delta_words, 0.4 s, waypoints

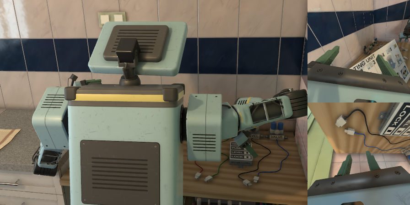R 372 829 1355, 61 79 -1, -9 8 99, 42. L -276 609 1614, 91 7 41, 35 40 -85, 110. Base. Camera 956, -2 39 92, 100 6 0

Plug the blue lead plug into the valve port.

R right 8 down 7 away 2 tipaway 6 cw 25 tipleft 1 L right 0 B500500500
